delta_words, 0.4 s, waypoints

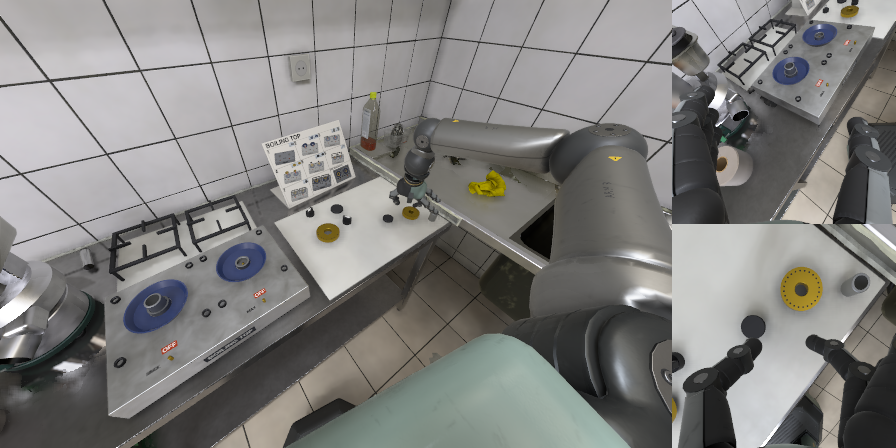R 257 524 629, 14 93 35, 96 -4 -28, 44, tips 0 -32 145, 23 103 129, 0 30 146, -23 100 132. L -528 315 -64, 13 51 85, 90 30 -32, 126, tips 0 76 145, 23 -74 147, 0 -74 147, -23 -74 147. Base. Head -24 45. Camera 1475, 0 71 71, 100 0 0

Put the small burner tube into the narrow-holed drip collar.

R right 137 down 37 away 36 cw 18 open 1t500500500i500501500m500500500r500504496 L right 0 tipaway 0 B500500500
